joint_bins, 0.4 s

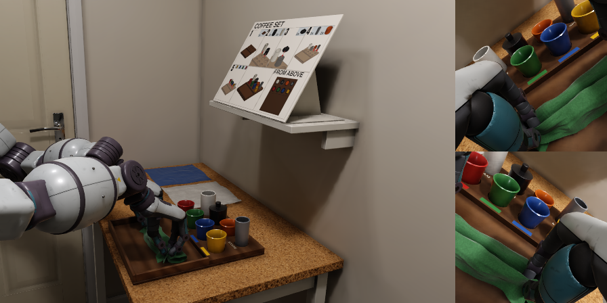R joints 24 66 -32 114 32 -53 48, 590 -401 42, 1 0 -100, 100 -4 1, 0, tips 21 49 151, 28 68 154, 6 66 153. L joints 47 4 -61 96 2 -84 52, 610 -217 41, 1 -1 -100, -98 20 -1, 0, tips 22 -50 151, 29 -68 154, 5 -67 153. Torso joints 537. Base. Camera 190 -1264 570, 55 80 -26, 83 -56 4

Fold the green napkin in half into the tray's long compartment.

122 135 131 137 127 127 135 0 128 128 128 128 128 128 128 128 128 126 129 128 138 127 120 129 0 128 128 128 128 128 128 128 128 128 128 128 128 128
